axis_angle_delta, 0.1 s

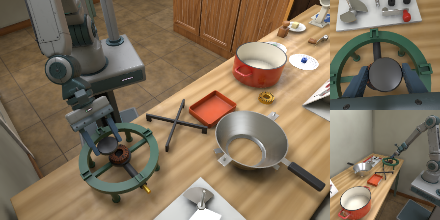R 569 -21 136, 62 18 -76, 28 -96 0, 57. Camera 970 4 657, -64 24 -73, 39 92 -4

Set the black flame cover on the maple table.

position: -0.7 -4.9 0.1; rotation: 0.00 0.00 -1.00 2.5; gripper: 4.7
